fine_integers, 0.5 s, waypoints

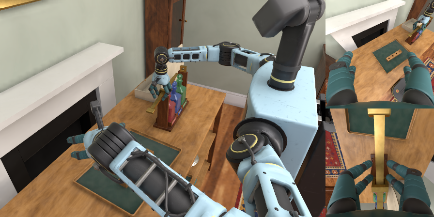R 584 -318 254, 2 -3 -100, 100 4 2, 30, tips 19 -23 131, 19 23 131, -19 23 131, -19 -23 131. L 467 301 503, 61 -52 -59, -64 -77 2, 112, tips 19 66 131, 19 -66 131, -19 -66 131, -19 66 131. Base. Camera 133 666 937, 33 -75 -58, -91 -42 2
58395,-31820,25394,21543,22400,-120,2976,1864,-2302,13070,1857,2295,13112,-1857,2293,13124,-1857,-2324,13090,46738,30076,50328,23988,-8532,12076,11170,1857,6610,13104,1857,-6610,13104,-1857,-6610,13103,-1857,6613,13101,0,0,0

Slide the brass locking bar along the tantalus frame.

58615,-31806,27981,21541,22405,-120,3027,1864,-2287,13069,1857,2392,13110,-1857,2303,13117,-1857,-2339,13084,46713,29980,50299,23962,-8577,12047,11170,1857,6610,13104,1857,-6610,13103,-1857,-6610,13103,-1857,6614,13101,1,2,2
